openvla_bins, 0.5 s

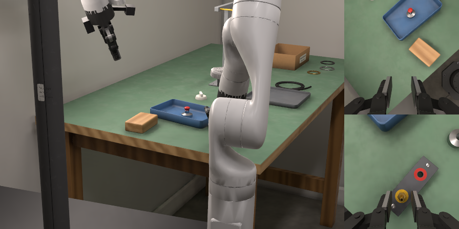R 145 38 1572, -9 74 66, 98 -6 20, 30. L -167 -187 1648, 26 78 58, 28 51 -81, 30. Camera 591, 1 -95 -32

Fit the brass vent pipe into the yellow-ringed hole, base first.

130 92 107 126 128 129 90 128 128 128 128 128 128 89
